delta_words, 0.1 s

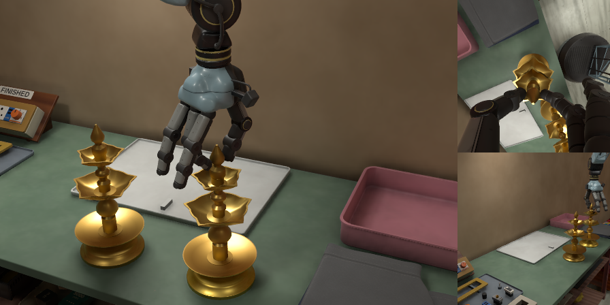R -32 498 943, 0 100 0, -78 0 -62, 26, tips 0 -27 176, 30 101 174, 0 23 178, -30 96 176. Base. Camera 780, -1 46 89, 100 2 0

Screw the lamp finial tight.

R near 1 ccw 24 open 10t500496500i500514491m500506500r500515492 B500500500
